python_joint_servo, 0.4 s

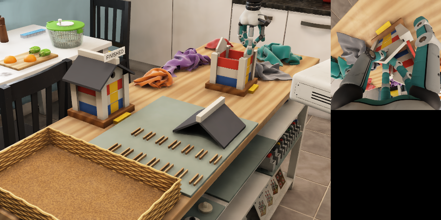R joints 19 35 94 -3 49 -36, 606 -199 203, 1 -5 -100, 95 32 -1, 10, tips 0 -13 147, 90 -29 145, 8 11 146, -8 10 147, -89 -29 145. Torso joints 807. Base. Camera -343 1144 696, 66 -60 -45, -67 -74 1
arm.servo_j([0.332, 0.611, 1.645, -0.054, 0.858, -0.627])
arm.gripper.move(0.010)
arm.move_thumb(0.000, -0.013, 0.147)
arm.move_index(0.090, -0.029, 0.145)
arm.move_middle(0.008, 0.011, 0.146)
arm.move_ring(-0.008, 0.010, 0.147)
arm.move_little(-0.089, -0.029, 0.145)
torso.move(0.807)
base.move(0.000, 0.000, 0.000)

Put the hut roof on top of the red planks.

arm.gripper.move(0.021)
arm.move_thumb(0.000, -0.018, 0.146)
arm.move_index(0.111, -0.036, 0.131)
arm.move_middle(0.011, 0.016, 0.146)
arm.move_ring(-0.011, 0.015, 0.147)
arm.move_little(-0.108, -0.036, 0.133)
